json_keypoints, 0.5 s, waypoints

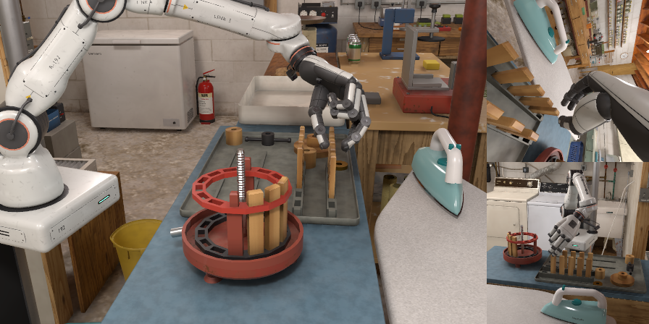R 752 211 163, 11 -61 -79, 98 17 1, 25, tips 21 43 177, 34 89 178, 9 89 178, -14 57 94, -30 55 85. Base. Camera 941 -816 538, -34 86 -38, 93 36 -2
{"arm": {"points": [739.0, 284.4, 257.6, 730.3, 207.6, 163.2, 774.2, 215.3, 163.4], "thumb": [21.1, 43.5, 177.0], "index": [33.6, 89.3, 178.5], "middle": [9.2, 89.2, 177.8], "ring": [-13.9, 57.1, 93.6], "little": [-30.1, 55.3, 84.7]}, "base": [0.0, 0.0, 0.000]}

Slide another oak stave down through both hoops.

{"arm": {"points": [739.8, 282.7, 223.0, 731.3, 207.2, 127.5, 774.7, 214.8, 127.8], "thumb": [21.3, 44.3, 177.0], "index": [33.6, 89.4, 178.5], "middle": [9.2, 89.3, 177.8], "ring": [-14.0, 57.0, 93.0], "little": [-30.4, 55.2, 84.7]}, "base": [0.2, 0.1, 0.000]}
